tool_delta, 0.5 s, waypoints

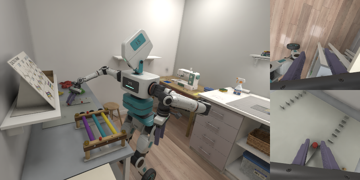R -645 665 1278, -32 77 -56, -87 0 50, 34. L 176 535 641, 0 100 0, -53 0 -85, 60. Base. Camera 709, 2 35 94, 100 -7 0

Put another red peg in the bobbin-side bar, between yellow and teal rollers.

R499500504500500500474 L500500500 B500500500
